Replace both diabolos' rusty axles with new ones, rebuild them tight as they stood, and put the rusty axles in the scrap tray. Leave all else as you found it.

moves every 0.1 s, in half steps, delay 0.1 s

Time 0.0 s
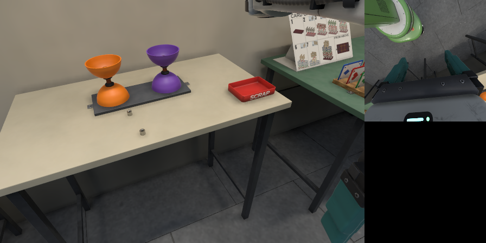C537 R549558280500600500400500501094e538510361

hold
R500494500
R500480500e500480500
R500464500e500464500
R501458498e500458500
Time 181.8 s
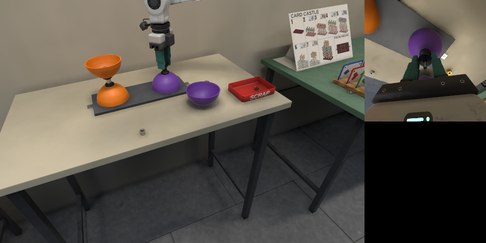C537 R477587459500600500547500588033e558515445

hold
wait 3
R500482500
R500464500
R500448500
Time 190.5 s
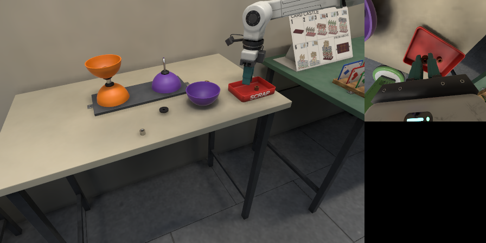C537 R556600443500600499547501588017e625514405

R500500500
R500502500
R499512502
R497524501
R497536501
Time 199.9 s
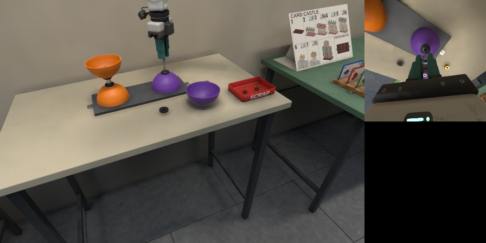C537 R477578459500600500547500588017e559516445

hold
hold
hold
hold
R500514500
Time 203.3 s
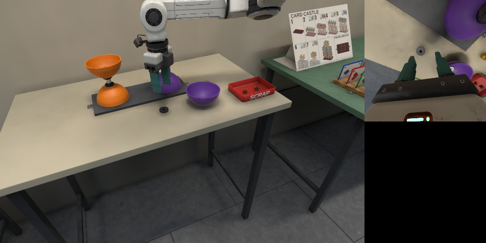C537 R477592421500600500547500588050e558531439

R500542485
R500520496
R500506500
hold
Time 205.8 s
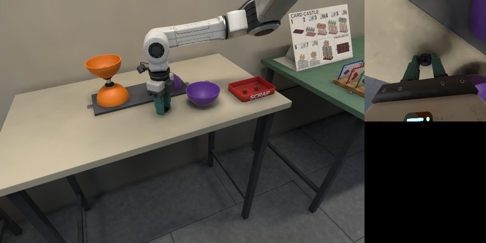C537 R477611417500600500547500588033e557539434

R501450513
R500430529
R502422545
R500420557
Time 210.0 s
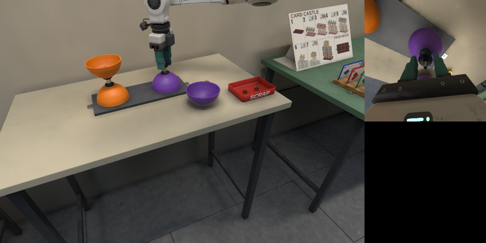C537 R477587459500600500547500588044e558521443

hold
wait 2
R500486500
R500472500
R500460500
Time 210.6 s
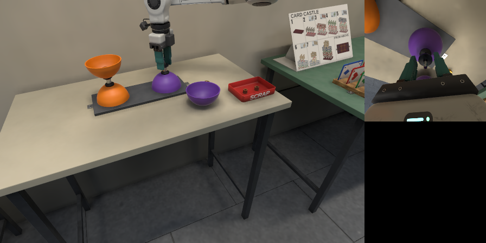C537 R477586459500600500547500588044e558520443

R503456499500500500478e505486504
R516462494497500501500
R535474485495500502500
R559490476492500503500
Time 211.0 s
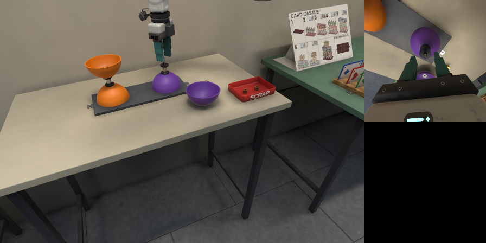C537 R479578458500600499547501588043e560517444

R578500469491500505500
R589510463489500506500
R592516462489500506500
R592524462489500506500
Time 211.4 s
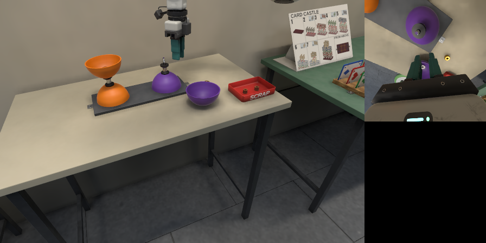C537 R494577452496600493547508588022e577520440

R589528463489500506500
R582536465487500505500
R570542470489500504500e561532442
R548540480492500503500
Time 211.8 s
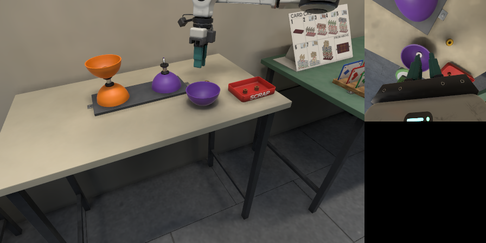C537 R513583445491599485546517587022e597525428

R525534489495500502500
R509520495
R503506499498500499500
R502500501
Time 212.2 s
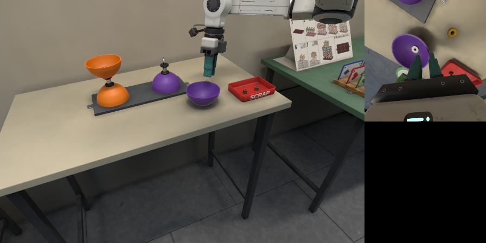C537 R520591442490598481546521586022e602530421

hold
R500502500
R500520500
R500536500
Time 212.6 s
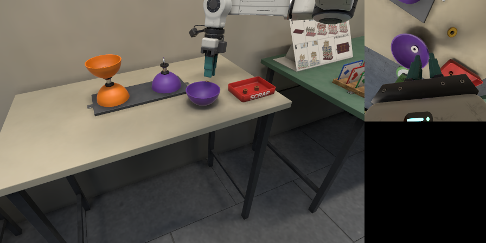C537 R520591442490598481546522586022e602530421

R500540500
R500536500
R501522498
hold
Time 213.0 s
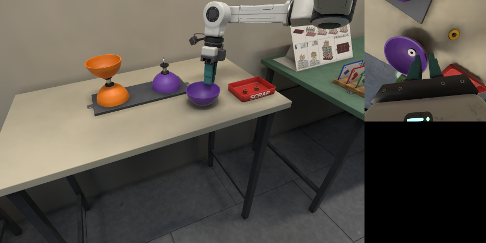C537 R520599442490598480546522586022e601533420

hold
R500498500500500500478
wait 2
R500500500
hold
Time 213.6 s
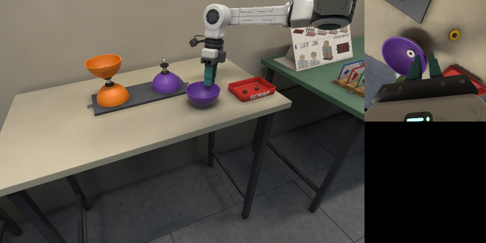C537 R520600442490598481546522586022e601533420

hold
hold
hold
hold
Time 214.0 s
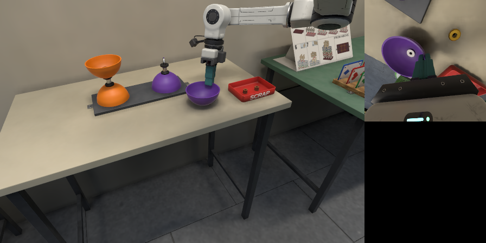C537 R520600442490598480546522586004e601533420

hold
R500496500
R499490502
R494476504
R490464507
R480450515e486484520
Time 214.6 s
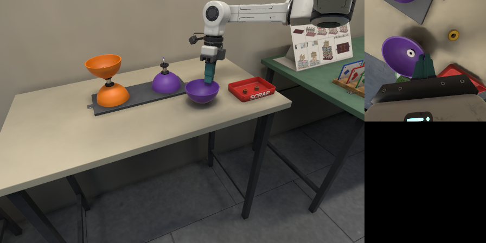C537 R519596443490598481546522586004e601532421

R469440525499500502500
R457434537
R447428544
R439426547
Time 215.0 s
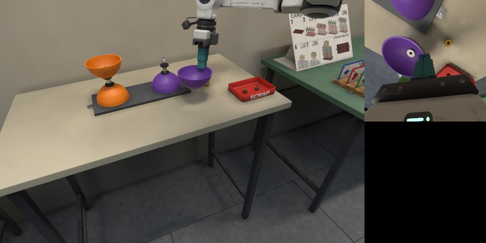C537 R512583449489598481546522586004e596527427

R435428552
R433432555
R435436556
R440446550
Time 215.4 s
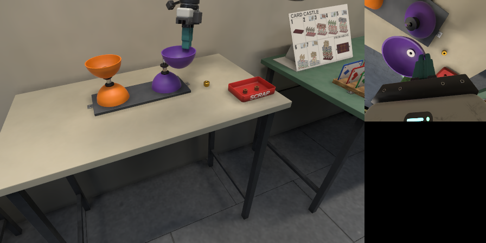C537 R498568460490597480546522586004e582518439

R445460543
R455474537
R464486530
R478502521
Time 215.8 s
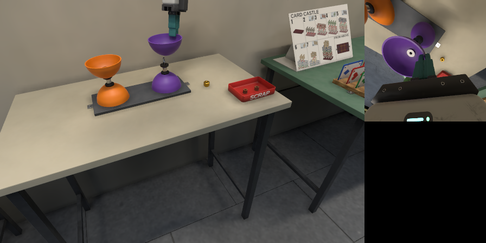C537 R487561469490597480546522586004e568510445

R486514511
R494516504
R499514502
R500508500
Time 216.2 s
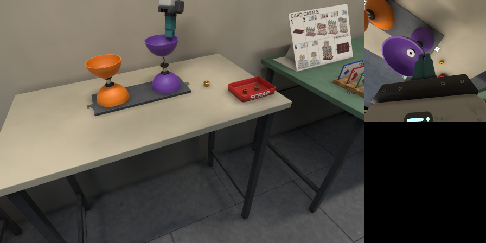C537 R484563471489598481546522586004e564510446

hold
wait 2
R503500499
R503502499
R503504499
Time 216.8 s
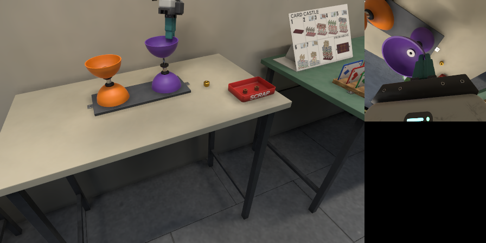C537 R484564471489598481546522586004e564511446

R500504500
R500506500
R500508500
R501508498
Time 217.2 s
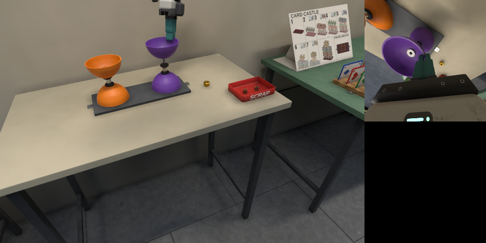C537 R484565471489598481546522586004e564511445

R501506498
R500504500
hold
hold
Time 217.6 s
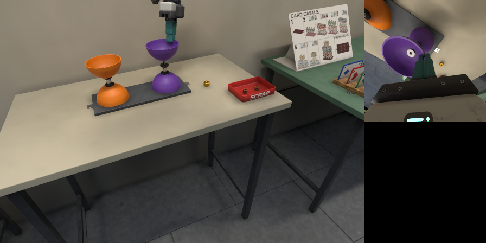C537 R484567471489598481546522586004e564512445

hold
R501512498
R501524498e498520495
R500526500
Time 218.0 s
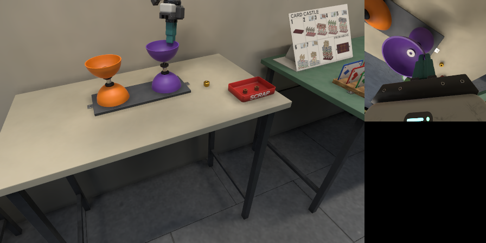C537 R484569471489598481546522586004e564513445

R500518500500500500516
R500510500
hold
hold
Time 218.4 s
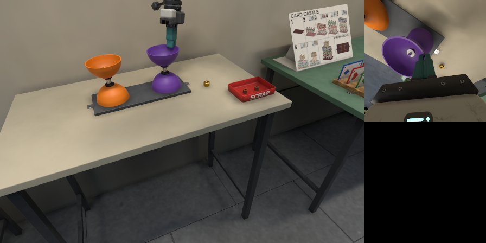C537 R484572471489598481546522586004e564516444

hold
hold
hold
hold
R500484500
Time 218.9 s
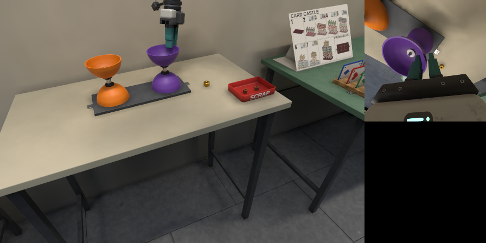C537 R484572471489598481546522586020e564516444

R505470498500500500522
R523466493503500499500
R546474486506500496500
R573486478509500495500
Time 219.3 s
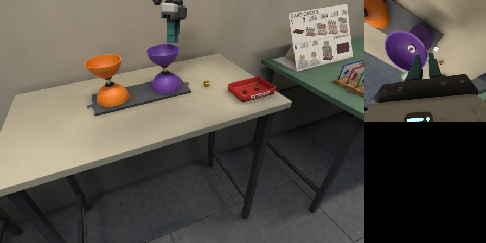C537 R488567470490598482546520586020e566513444

R595502470509500495500
R602526469509500495500
R592550471510500493500
R576574477510500493500
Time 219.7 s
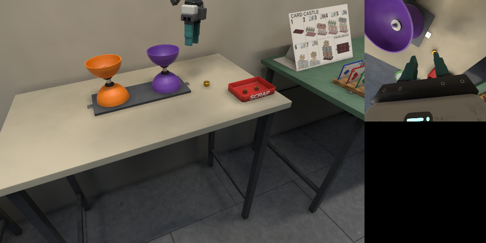C537 R507570465493599490547512587042e584514439

R560590483510500493500e544542461
R540600490510500493500e524548467
R524598496510500493500e506544476
R512578497507500494500
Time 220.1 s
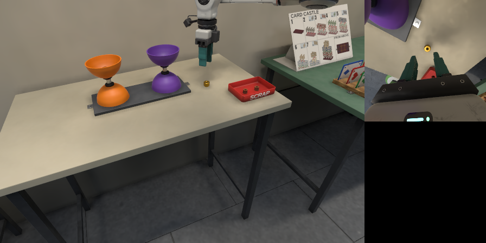C537 R518590462498600497547504588042e595522431

R505554498505500498500
R502526501
R502508501
hold
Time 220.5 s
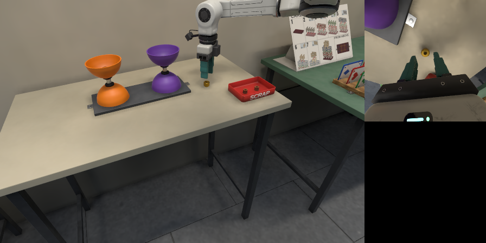C537 R520600462500600500547500588042e594527428

hold
R500512500
R500526500
R498540499
R498544499
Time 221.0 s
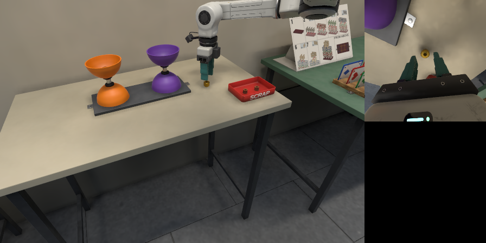C537 R520602462500600500547500588042e594529428

R500538500
R500526500
R500514500
hold
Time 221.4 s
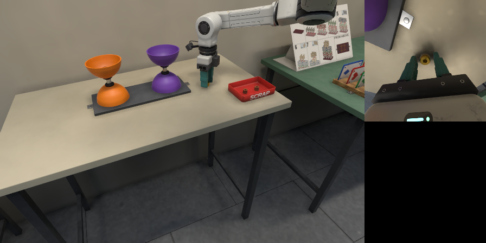C537 R520610462500600500547500588042e592532427

R501498498501500498500
R501498498501500498460
R500500500500500500460
R500500500500500500460
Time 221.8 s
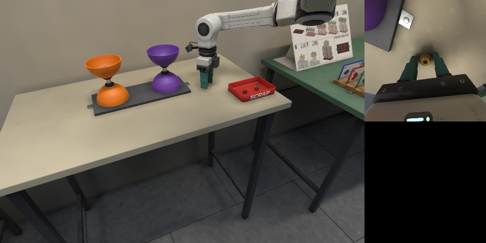C537 R520611462500600500547500588042e592532427

hold
R500498500500500500460
hold
hold
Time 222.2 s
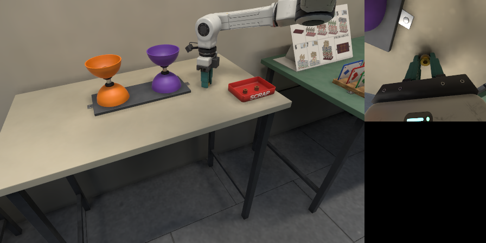C537 R520611462500600500547500588025e592532427

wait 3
R500496500
R500488500500498500500
R498466499500494500500
R498444499500490500500
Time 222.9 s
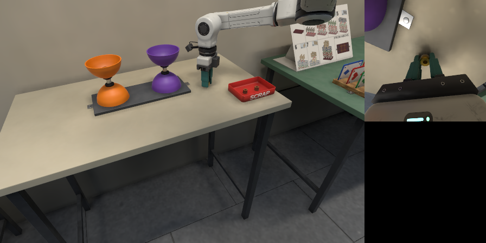C537 R520610462500600500547500588024e592532427

R496422500500486500500e509466513
R494408499500484500500
R487402499498482499500
R481402498498482499500
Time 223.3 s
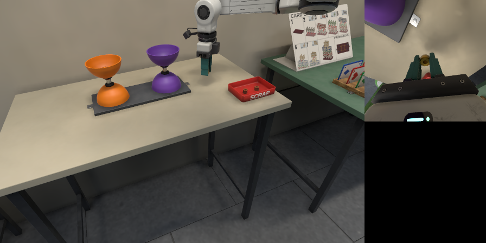C537 R519595462500600501538499592024e594524430

R470404498500482500500
R460406497500482500500
R444416497500482500500
R434430496500482500500
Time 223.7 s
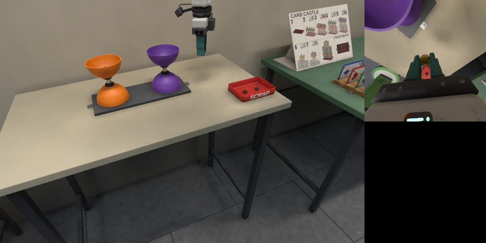C537 R513574461500600501525499597024e591512436

R419452494500482500500e430480534
R408472494498482499500
R404496494500480500500
R406512495502482501500
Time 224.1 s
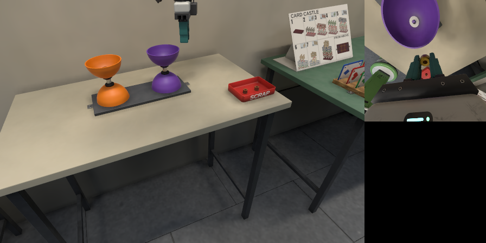C537 R496563460501600500512500599024e576507444

R421522495501484503500
R439528494499488502500
R469534497500494500500
R489540500
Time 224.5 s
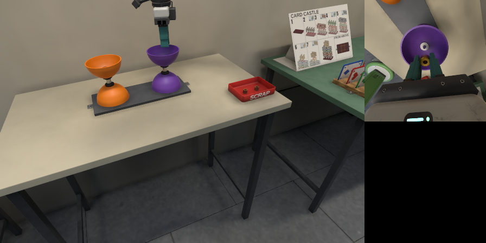C537 R479567459500600500500500600024e560508447

R500536500
R502528501
hold
R500504500
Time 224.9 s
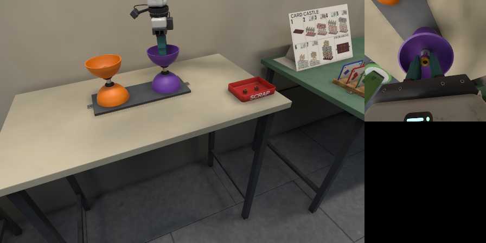C537 R477575459500600500499500600024e559511446

hold
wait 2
R501500498
R503502499
R503506499
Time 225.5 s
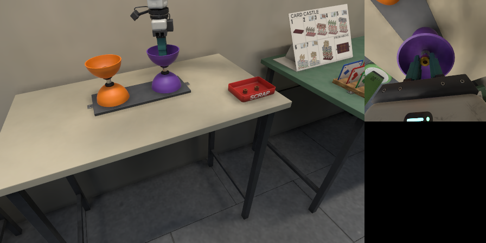C537 R477576459500600500499500600024e559512446

R500506500
R500508500
R500508500
R500508500
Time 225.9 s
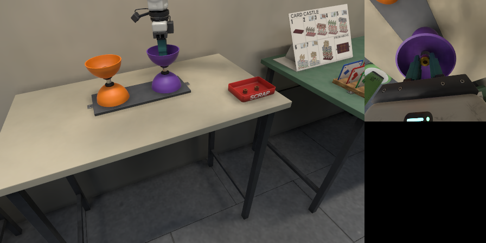C537 R477577459500600500499500600024e559512446

R500508500
R501508498
R501506498
R501504498
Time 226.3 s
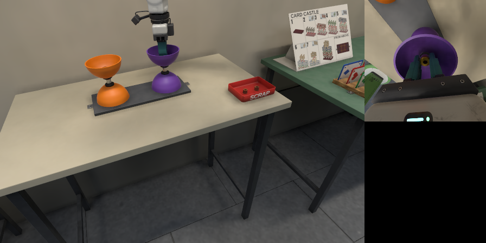C537 R477579459500600500499500600024e559513446

R501502498
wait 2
R501502498500544500500e500516496
R501502498500588500500
R501502498500606500500
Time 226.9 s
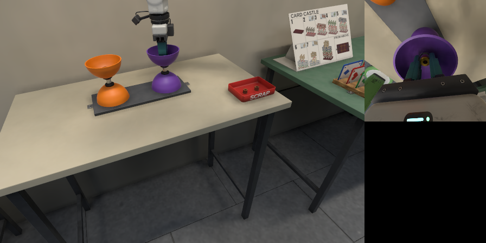C537 R477579459500600500511500599024e559515445

R501502498500608500500
R501502498500608500500
R501502498500608500500e499530488
R501502498500608500500
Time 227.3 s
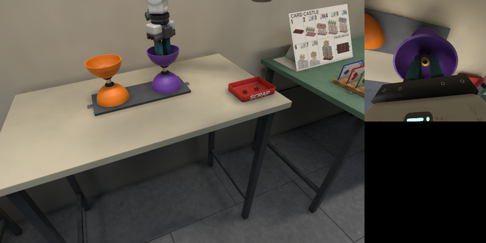C537 R477579459500600500578500562024e559519444

R501502498500608500500
R501502498498608499500
R501502498498608499500
R501502498500608500500
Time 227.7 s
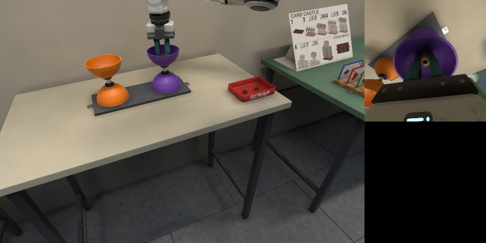C537 R477579459500600500599500488024e558524442

R501502498500608500500e496534485
R503502499498608499500
R503502499498608499500
R503502499500608500500
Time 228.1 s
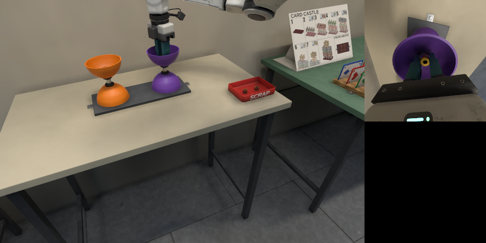C537 R477579459500600500561500421024e557530439

R501502498500602500510
R503502499498566499509
hold
hold
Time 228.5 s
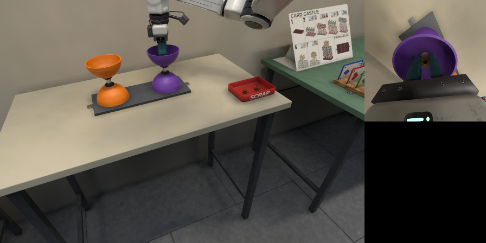C537 R477580459500600500500500400024e556535436

hold
hold
hold
hold
R498500499500456500500
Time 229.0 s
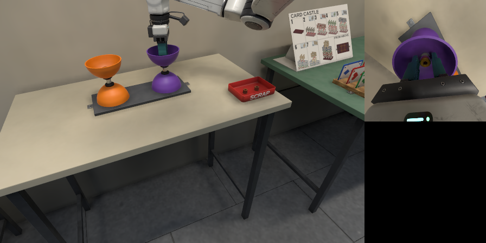C537 R478580459500600500498500400033e556535436

R498500499500410500500
R500498500500392500500
R502498501500392500500
R502498501499390502500e508478510
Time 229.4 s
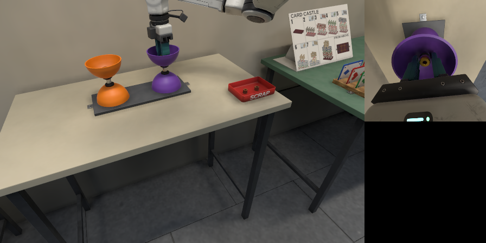C537 R477580459501600500557499418033e557531439

R500498500499390502500
R500500500500390500500
R500498500502392501500
R501498498500392500500
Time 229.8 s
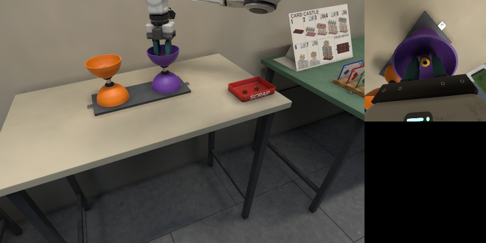C537 R477580459501600500599499485033e558525441

R501498498500390500500
R498500499500390500500
R500500500499390502500e502484505
R500498500499390502500
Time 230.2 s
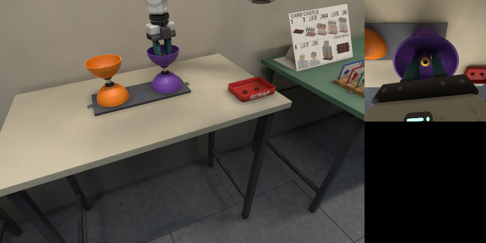C537 R477580459501600500579499562033e558519444

R500498500500392500500
R500498500500392500500
R500500500500390500500
R500500500500390500500e500486504
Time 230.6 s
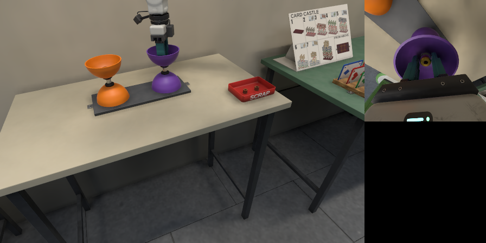C537 R477580459500600500510500600033e558515445

R498498499500390500500
R500498500500390500500
R500498500500392500500
R501500498500392500500
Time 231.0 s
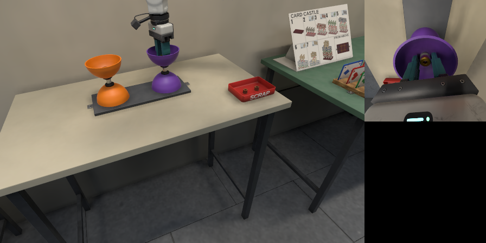C537 R477580459500600500434500575033e558511446

R500498500500390500500e504490502
R500500500500390500500
R500500500500390500500
R500498500500390500500
